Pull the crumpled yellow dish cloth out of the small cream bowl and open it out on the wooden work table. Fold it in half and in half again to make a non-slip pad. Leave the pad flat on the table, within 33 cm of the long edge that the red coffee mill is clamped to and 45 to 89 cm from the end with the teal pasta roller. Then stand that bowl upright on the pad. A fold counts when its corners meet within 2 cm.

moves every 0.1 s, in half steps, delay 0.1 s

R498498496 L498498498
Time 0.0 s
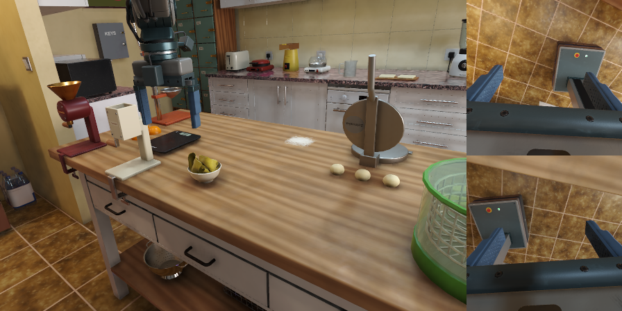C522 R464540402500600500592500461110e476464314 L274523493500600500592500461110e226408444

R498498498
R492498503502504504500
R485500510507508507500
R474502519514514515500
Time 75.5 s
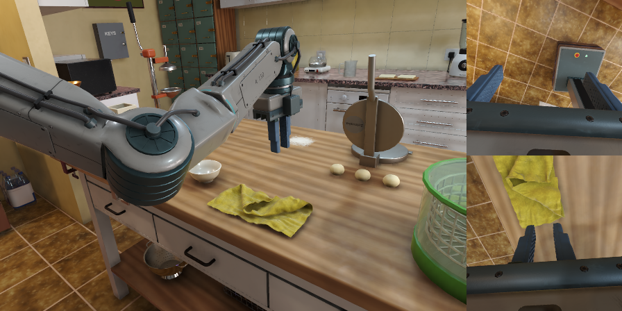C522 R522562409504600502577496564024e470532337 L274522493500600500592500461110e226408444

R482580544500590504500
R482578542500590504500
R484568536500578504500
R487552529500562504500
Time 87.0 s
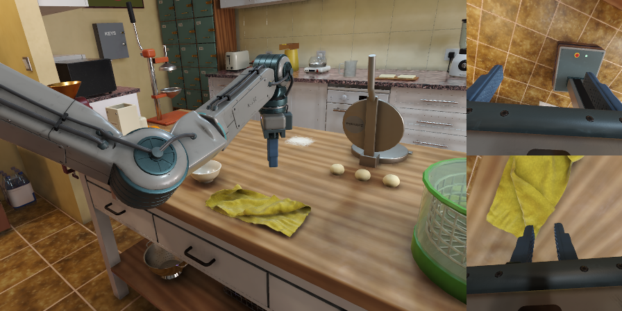C522 R519574419500600500499500600027e465541349 L274523493500600500592500461110e225408444

R497572514500422500500
R497566512500428498500
R497556510502440498500
R499536506502460498500
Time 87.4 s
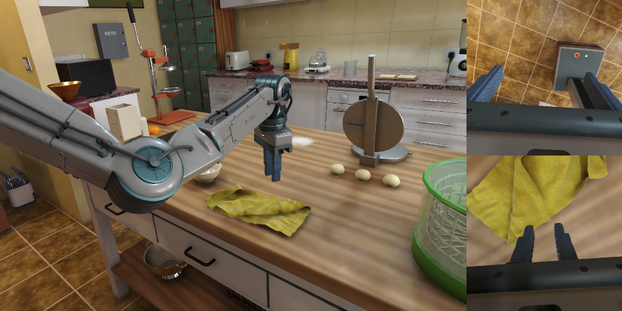C522 R519586421499600500460500591027e462546352 L274523493500600500592500461110e225408444

R498518502502478500500
R498504500500490500500
hold
hold
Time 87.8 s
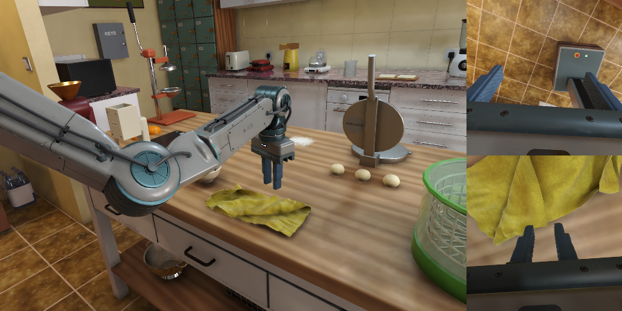C522 R519591422500600500444499583027e461547353 L274523493500600500592500461110e225408444

hold
R498512496
R497528494
R497544492
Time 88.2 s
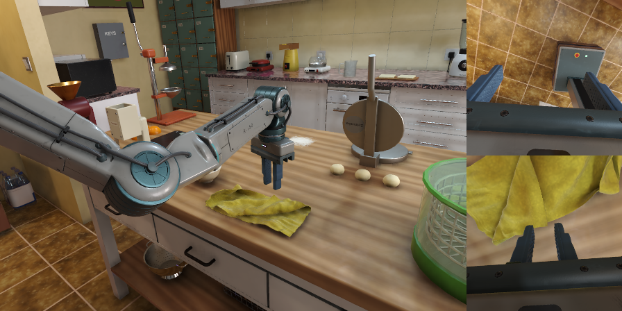C522 R519592422500600500443500582027e460547354 L274523493500600500592500461110e225408444

R497548494
R497546494
R498536498
R498522498
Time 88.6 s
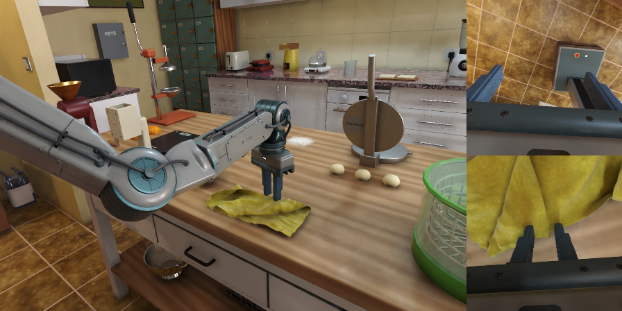C522 R519600421500600500443500582027e459550354 L274522493500600500592500461110e225408444

hold
R498500498500500498497
hold
hold
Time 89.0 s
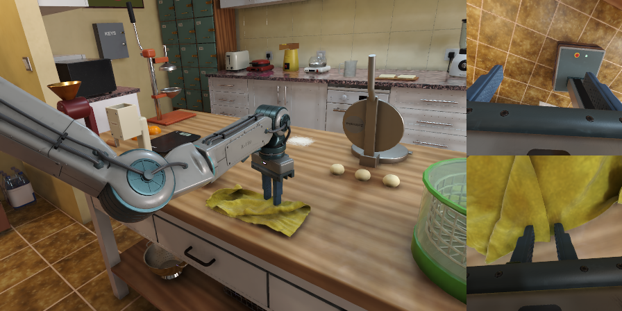C522 R519602421500600500444500583027e458550354 L274523493500600500592500461110e225408444

R498498498500500500496
hold
R498498498500500500503
hold
hold
